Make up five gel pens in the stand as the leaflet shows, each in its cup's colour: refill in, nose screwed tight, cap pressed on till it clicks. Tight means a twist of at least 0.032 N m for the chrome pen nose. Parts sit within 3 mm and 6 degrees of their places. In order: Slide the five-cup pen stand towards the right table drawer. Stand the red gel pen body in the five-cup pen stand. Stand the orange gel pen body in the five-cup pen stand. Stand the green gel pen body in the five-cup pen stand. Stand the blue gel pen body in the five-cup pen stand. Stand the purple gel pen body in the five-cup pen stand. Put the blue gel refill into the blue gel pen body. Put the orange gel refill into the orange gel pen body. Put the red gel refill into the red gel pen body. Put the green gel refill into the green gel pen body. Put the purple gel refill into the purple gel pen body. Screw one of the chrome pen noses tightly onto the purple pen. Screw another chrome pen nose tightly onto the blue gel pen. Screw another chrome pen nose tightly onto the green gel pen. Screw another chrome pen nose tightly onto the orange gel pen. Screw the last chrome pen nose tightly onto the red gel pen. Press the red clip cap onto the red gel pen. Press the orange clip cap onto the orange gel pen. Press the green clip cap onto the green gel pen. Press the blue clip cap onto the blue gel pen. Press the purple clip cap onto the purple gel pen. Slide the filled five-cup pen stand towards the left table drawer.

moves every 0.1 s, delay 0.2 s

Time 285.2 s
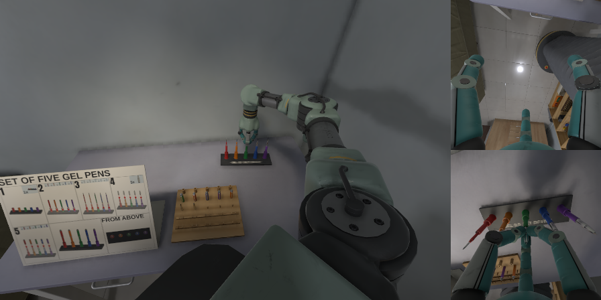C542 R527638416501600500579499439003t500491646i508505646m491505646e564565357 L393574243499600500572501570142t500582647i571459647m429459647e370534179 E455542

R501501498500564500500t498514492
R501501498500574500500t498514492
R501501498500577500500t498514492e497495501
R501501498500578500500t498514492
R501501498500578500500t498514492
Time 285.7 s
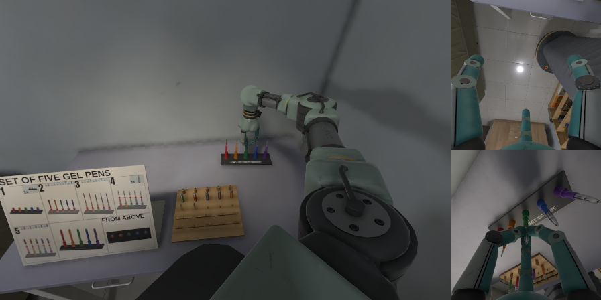C542 R527638417500600500520500402003t500491646i508505646m492505646e564564358 L393575243500600500572501570142t500582647i571459647m429459647e370534180 E455542

R501501498500579500500t498514492
R501501498500579499500t498514492
R500501498500578499500t498514492e495496502
R500501498500578499500t498513492
R500501498500578500500t498513492
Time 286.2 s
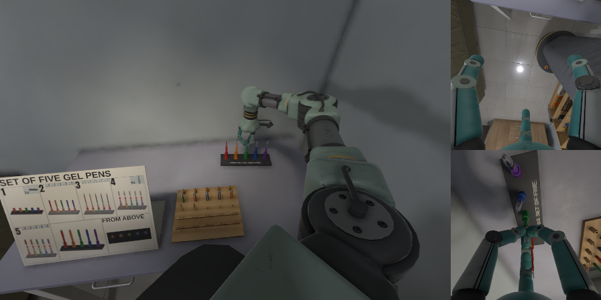C542 R528639417500600500420500440003t500491646i508505646m492505646e563563358 L393575243500600500572501570142t500582647i571459647m429459647e370535179 E455542

R500501498500578500500t498514492
R501501498500578500500t498514493e495494502
R501501498500578500500t498514493
R500501498500579500500t498514493
R500502498500579500500t498514492i485493490
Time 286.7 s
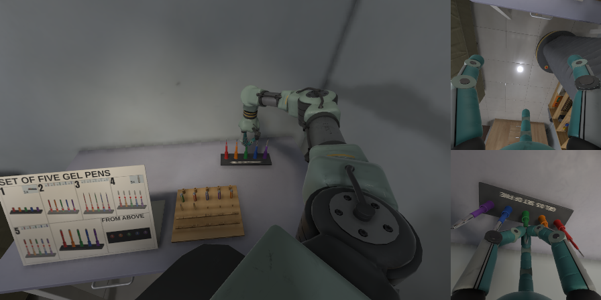C542 R527638416500600500411500545003t500491646i508505646m492505646e563560358 L393574243500600500572501570142t500582647i571459647m429459647e370534180 E455542

R500501499500579500500t498514492
R501501499500578500500t498514492e493495503
R501501499500578500500t498514492i485493491
R500501499500578500500t498514492
R501501498500578500500t498514492
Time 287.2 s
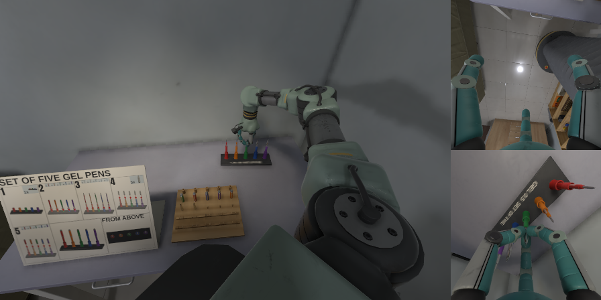C542 R527639416500600500502500600003t500491646i508505645m492505646e562558359 L393575243500600500572501570142t500582647i571459647m429459647e370535180 E455542

R501501498500578500500t498514492
R501501498500579500500t498514492e493493503
R501501499500579500500t498514492
R501501499500577500500t498513492
R501499499500558500500t498514492
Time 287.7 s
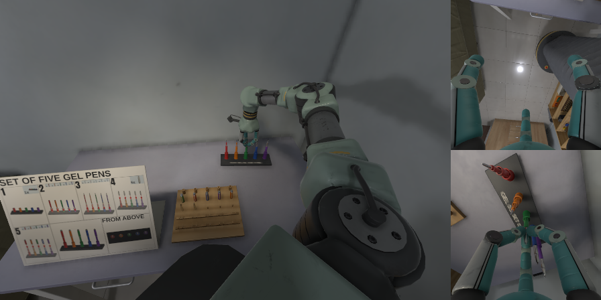C542 R527639416500600500591500542003t500491646i508505646m492505646e561555359 L393575243500600500572501570142t500582647i571459647m429459647e370535180 E455542

R501497499t498513492
R500496498500495500500t498514492
R500496498500462500500t498514493
R500497498500440500500t498514493
R501498498500430500500t498514493i485492491e499505501
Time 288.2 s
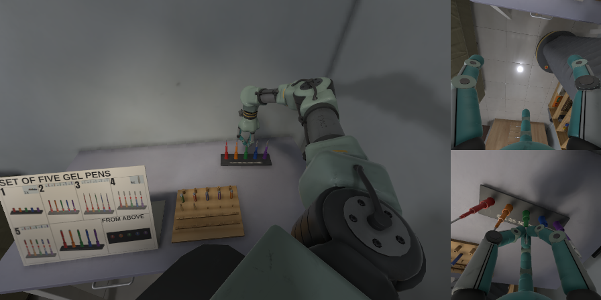C542 R527638416500600500600500499003t500491646i508505646m492505646e561554359 L393575243500600500572501570142t500582647i571459647m429459647e370535179 E455542

R500498498500427500500t498514492
R500498498500426500500t498514492
R500498498500426500500t498514492
R501498498500426500500t498514492
R501498498500426500500t498514492
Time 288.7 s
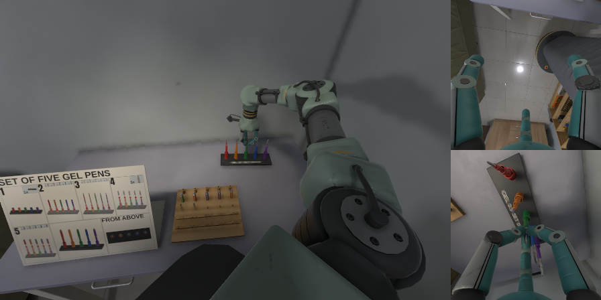C542 R527638416500600500552500585003t500491646i508505646m492505646e562556359 L393574243499600500572501570142t500582647i571459647m429459647e370534179 E455542

R501498498500426500500t498514492e499505500
R500498499500427500500t498514492
R500498498500427500500t498514492
R500498498500426500500t498514492
R501498498500426500500t498514492
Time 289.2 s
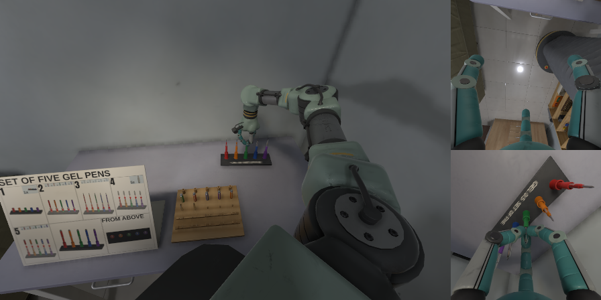C542 R527638416500600500460500592003t500491646i509505646m492505646e563559358 L393575243499600500572501570142t500582647i571459647m429459647e370535179 E455542

R500498499500426500500t498514492e496506502
R501498499500426500500t498514492
R500498499500426500500t498514492
R500498499500426500500t498514492
R500499499500426500500t498514492e496503500
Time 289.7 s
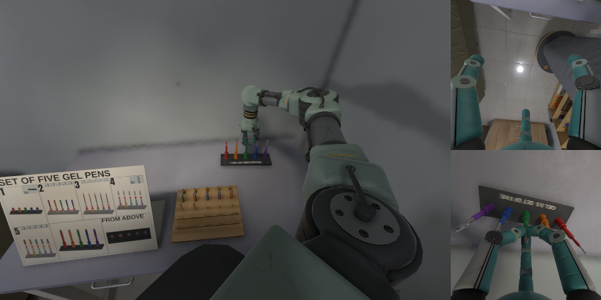C542 R528638416500600500400500509003t500491646i509505646m492505646e564561358 L393574243499600500572501570142t500582647i571459647m429459647e370534179 E455542

R500499499500428500500t498514492
R500500499500446500500t498514492
R500503498t498514492
R500503498500505500500t498514492m516489489
R500502498500536500500t498514492
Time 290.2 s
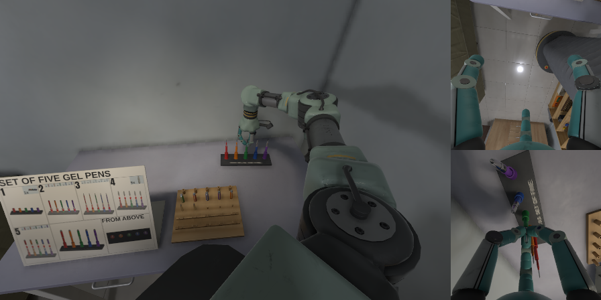C542 R528639416500600500435500424003t500491646i509505646m492505646e563563358 L393575243499600500572501570142t500582647i571459647m429459647e370535179 E455542

R500501498500557500500t498514492
R500501498500567499500t498514492
R500501498500570499500t498514492
R500501498500571500500t498514492e495496503
R500501498500571500500t498514492
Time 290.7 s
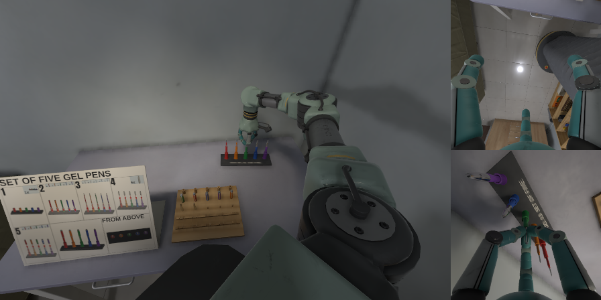C542 R528639417500600500404500471003t500491646i509505646m492505646e563562358 L393575243500600500572501570142t500582647i571459647m429459647e370535179 E455542

R500501498500571500500t498514492
R500501498500571500500t498514492
R500501499500571500500t498514492
R501501499500571500500t498514492e494493502
R501501499500571500500t498514492m516488489
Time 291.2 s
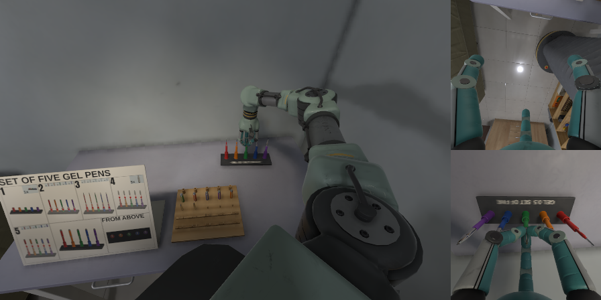C542 R527638416500600500424500565003t500491646i509505646m492505646e563560358 L393574243500600500572501570142t500582647i571459647m429459647e370534180 E455542

R501501499500571500500t498513492
R500501498500571500500t498513492i484493491
R501501498500571500500t498513492
R501501498500570500500t498513493i484494491m515487489
R501499499500553500500t498513493
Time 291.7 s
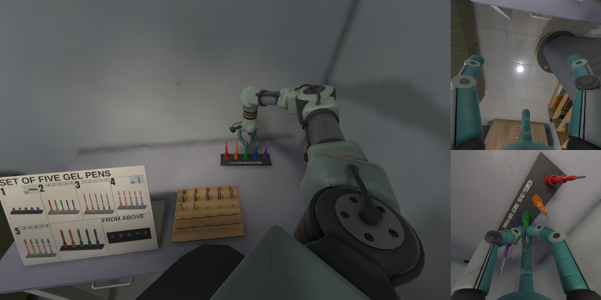C542 R527639417500600500515500599003t500491646i509504646m492506646e562558359 L393575243500600500572501570142t500582647i571459647m429459647e370535180 E455542

R500498499500532500500t498513493
R500497498t498513493
Rt498514493
Rt498514493
R501498499500500500500t498514492m516487488
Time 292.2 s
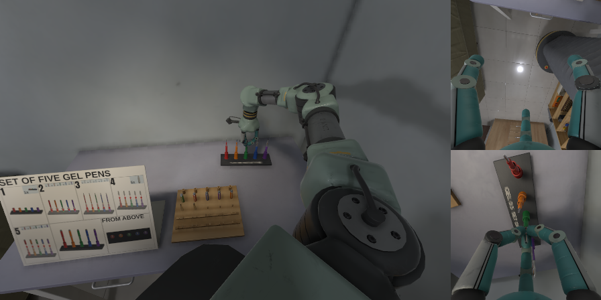C542 R527639416500600500566500575003t500491646i509505646m492506646e562557359 L393575243500600500572501570142t500582647i571459647m429459647e370535179 E455542

Rt498514492i484494491
Rt498514492
Rt498514492i484493490
Rt498514492m516488489
R500498498t498514492m516489489
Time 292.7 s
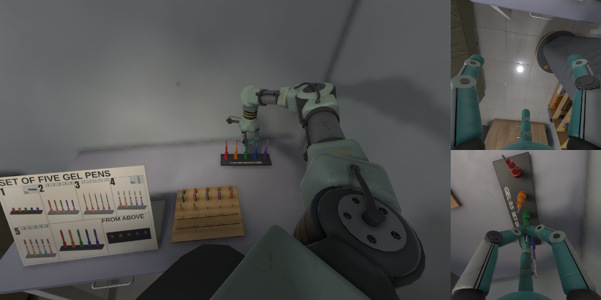C542 R527639416500600500566500575003t500491646i508506646m492505646e562557359 L393575243499600500572501570142t500582647i571459647m429459647e370535179 E455542

Rt498517489i479489486m521486484
R502500500t498520487i476487483m525484480
R503501501t498520487i476487482
R503502502t498520488
R503502501t498519488m526484480
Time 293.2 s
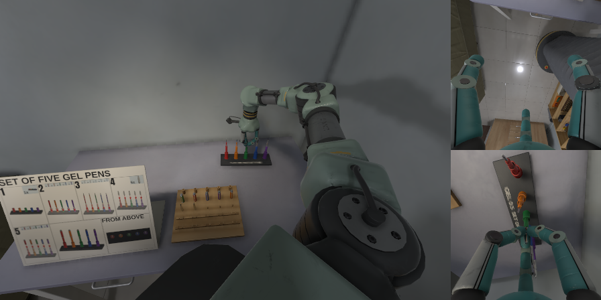C542 R528639417500600500566500575002t500492646i508506646m491505646e561557359 L393575243499600500572501570142t500582647i571459647m429459647e370535179 E455542

R503502501t498519488
Rt498519488
Rt498520487m525485480
Rt498520487
Rt498520487m526486480
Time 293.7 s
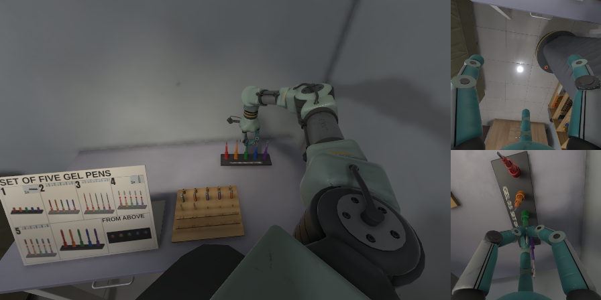C542 R528639418500600500566500575002t500491646i508505645m491504646e561557359 L393575243500600500572500570142t500582647i571459647m429459647e370535180 E455542

Rt498520487
R503501499500510499500t498520487
R504501499500524499500t498520488i477487483e496496501
R504501498500527500500t498520487
Rt498520487
Rt498520487
R504501499500503499500t498520487
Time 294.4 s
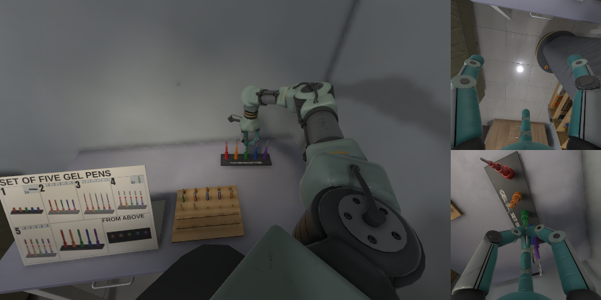C542 R528639417500600500581500559002t500491646i509504646m493505646e561556359 L393575243500600500572500570142t500582647i571459647m429459647e370535180 E455542

Rt498520487i475488482m524484480
Rt498520487
Rt498520487
R503501499500504500500t498520488
R504501499500517500500t498520488m524484481
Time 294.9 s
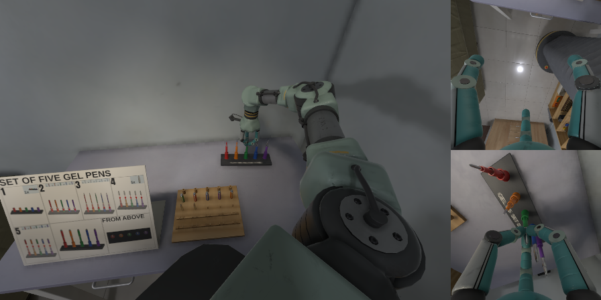C542 R529639417500600500583500555002t500491646i509504646m493505646e561556359 L393575243500600500572500570142t500582647i571459647m429459647e370535179 E455542

R504501499500527499500t498520488i475489483
R504501499500523499500t498520488
Rt498521487i474491482m523483481
R504501499500505499500t499521487
Rt499521487m522482481
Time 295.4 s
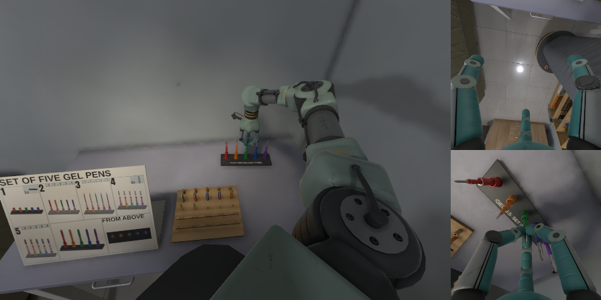C542 R529639417500600500594500533003t500491646i510502646m494506645e561556359 L393575243500600500572500570142t500582647i571459647m429459647e370535179 E455542

Rt499521487
hold
R504501498500511499500
R504501498500525499500t499521487i473492482m522482481
R504501498500527500500
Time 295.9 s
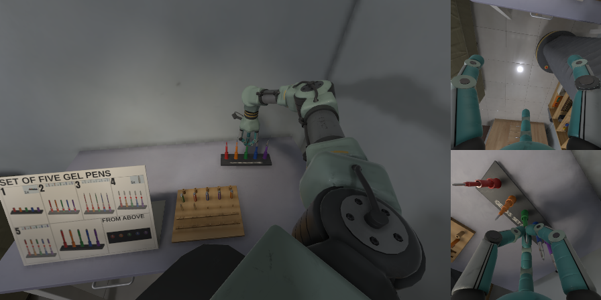C542 R529639417500600500595500530002t500491646i510503646m494505645e561555359 L393575243500600500572500570142t500582647i571459647m429459647e370535179 E455542

hold
R505501498500508499500
Rt499521487i472493482m521481481
hold
hold
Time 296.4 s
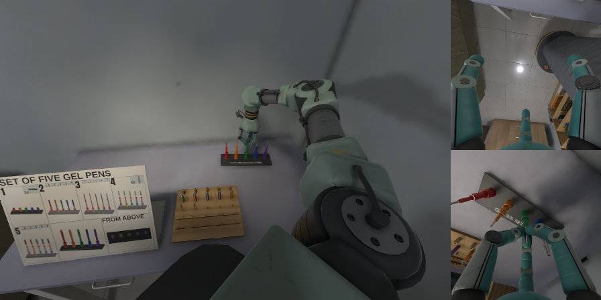C542 R529639417500600500600500507002t500491646i510503646m494506645e561555359 L393575243500600500572500570142t500582647i571459647m429459647e370535179 E455542

R505502499500493499500t500514492i482493489m515488489
R506503499500485499500t500503498i495499498m504497498
R505502499500481499500t500499500i501501500m499500500
R502502498500481499500t500498500i502502500m498501500
R500501497500487499500t500498499i502502500m497502500
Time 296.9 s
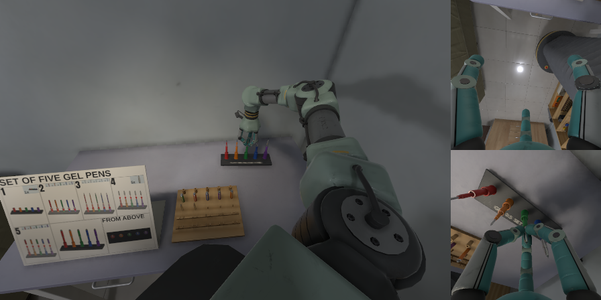C542 R529639417500600500598500519005t500488647i511502646m494506646e562555359 L393575243500600500572500570142t500582647i571459647m429459647e370535180 E455542

R498498497t500496499i504503500m494503500
R498488497t500495499i504504500m494503500
R498477497500498500500i503504501m494502501
R498465496500496500500t500498501
R497460493500490500500e506483498
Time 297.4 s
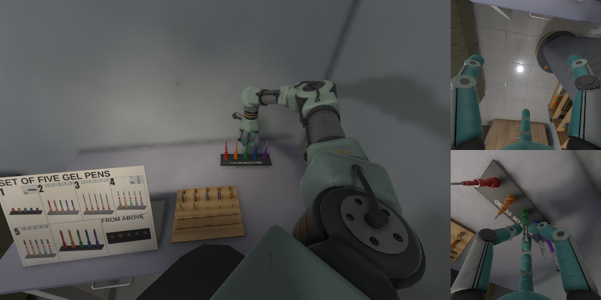C542 R528637416501600500595499530018t500482646i515507646m487509646e562555358 L393575243500600500572501570142t500582647i571459647m429459647e370535179 E455542

R491467486500475500500i500501500e508486497
R485478479500459500500e508491497
R481490473500447500500e507498498
R478496470499441500500e505501498
R477499468499439500500e503502499
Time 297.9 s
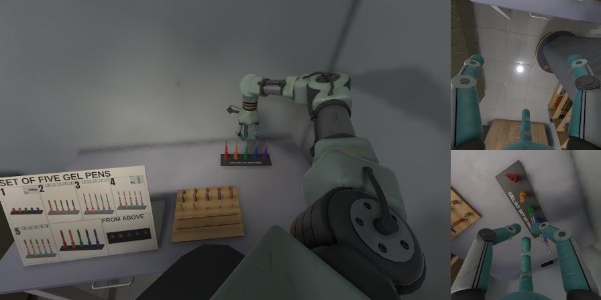C542 R524626411501600500576499565020t500482647i516508647m485509646e567550357 L393575243499600500572501570142t500582647i571459647m429459647e370535179 E455542

R477500468499439500500e500501500
R477500468500439500500e499503501
R477501469500438500500e498504501
R477502468499438500500e495504502
R477503468499438500500
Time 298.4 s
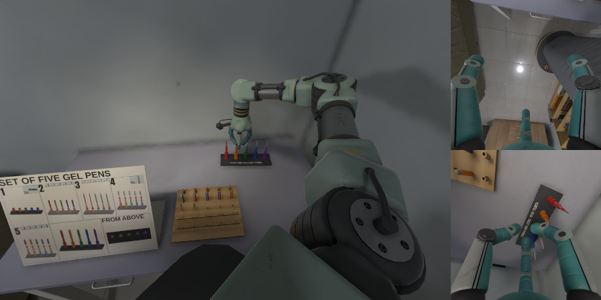C542 R514626398501600500497500600020t500482647i516509647m485509646e569551356 L393575243500600500572501570142t500582647i571459647m429459647e370535179 E455542

R477504468499438500500
R476504468499438500500
R476504467499438500500
R476505467499438500500
R476506467500438500500
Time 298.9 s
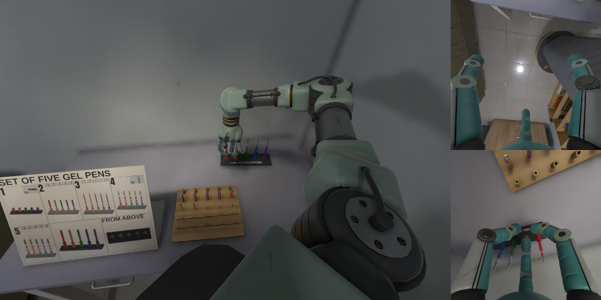C542 R504628385501600500420501559020t500482647i516509647m485509646e566553357 L393575243500600500572501570142t500582647i571459647m429459647e370535179 E455542

R476507467500438500500
R476507467500438501500
R477507467499438500500e482507505
R477508467499438500500e478506506
R477508467499438500500
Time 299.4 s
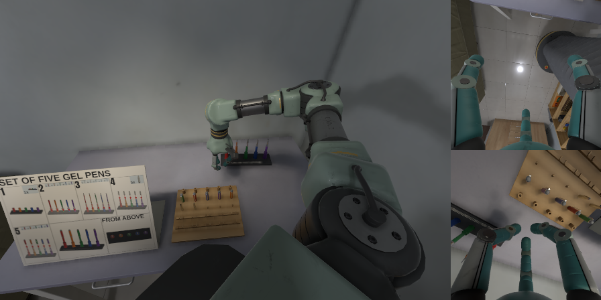C542 R494632372501600500404501473020t500482647i516509647m485509646e561556359 L393575243500600500572501570142t500582647i571459647m429459647e370535179 E455542

R476510467499438500500
R476510467499438500500
R476511468500438500500
R477511468500438501500
R477512467500438501500
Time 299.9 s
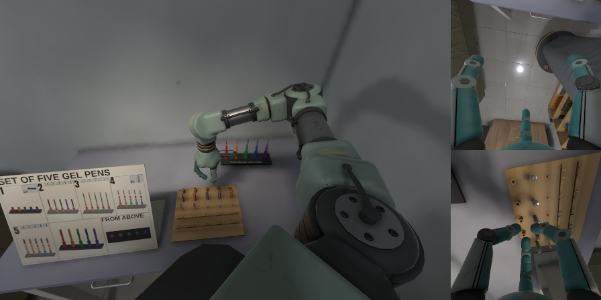C542 R484635359501600500461500408020t500482647i516509647m485509646e552559361 L393574243500600500572501570142t500582647i571459647m429459647e371534179 E455542

R477512468499439500500
R478513469499442500500
R480513473500448500500
R487516480500463501500
R493518488500478500500
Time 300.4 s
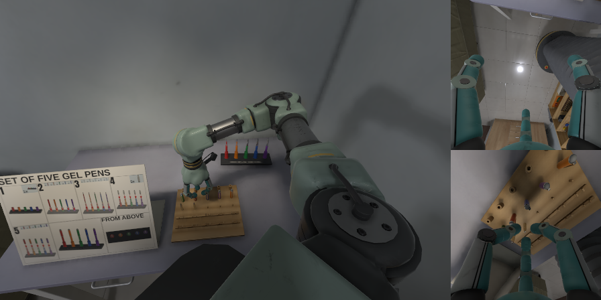C542 R474641346501600500545499411020t500482647i516509647m485509646e540566362 L393574243500600500572501570142t500582647i571459647m429459647e371534179 E455542

R498514495
hold
R501502499
hold
hold
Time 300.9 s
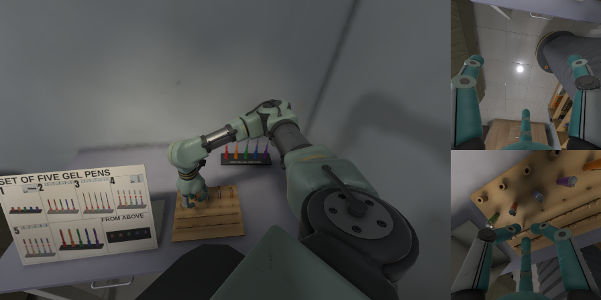C542 R472646343501600500561499421020t500482647i516509647m485509646e537570361 L393574243500600500572501570142t500582647i571459647m429459647e371534179 E455542

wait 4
R501499501
hold
hold
hold
R500505499500500501500
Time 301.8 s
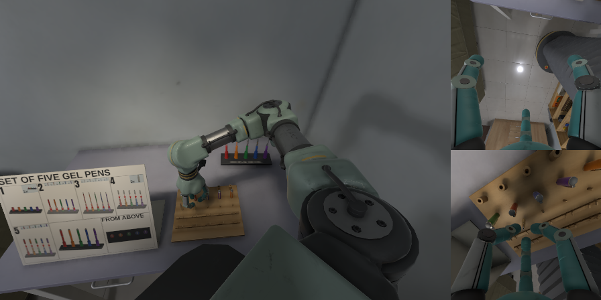C542 R472647343501600500561499421020t500482647i516509647m485509646e537570361 L393574243500600500572500570142t500582647i571459647m429459647e371534179 E455542

R498511499500499502500
R498518499
R499521500
R500521500
R501517499
R500510499
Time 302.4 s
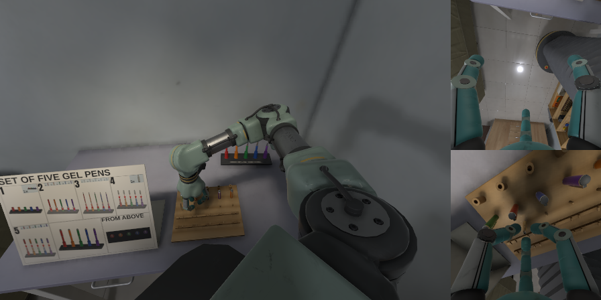C542 R471653344500600500562500421020t500482647i516509647m485509646e537575360 L393574243500600500572500570142t500582647i571459647m429459647e371534179 E455542

hold
hold
hold
Rt500505500i496498500m503498500
Rm504497500
Rt500506500i495498500
